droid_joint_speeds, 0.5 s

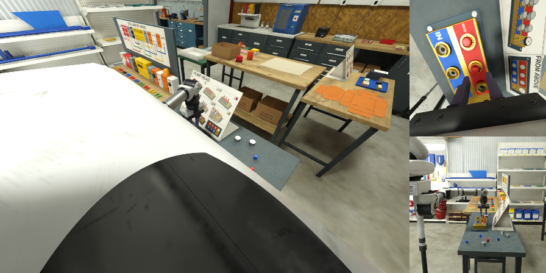R joints -93 97 96 70 82 87 114, 570 539 103, 1 1 -100, 100 0 1, 34. Torso joints 668. Base. Head 48 46. Camera 224 60 611, 47 52 -72, 75 -67 0

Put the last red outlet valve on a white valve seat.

[-0.10, 0.04, -0.04, 0.72, 0.01, -0.05, -0.61, 0.69, -0.002, 0.000, 0.000, 0.000, 0.00, 0.00]
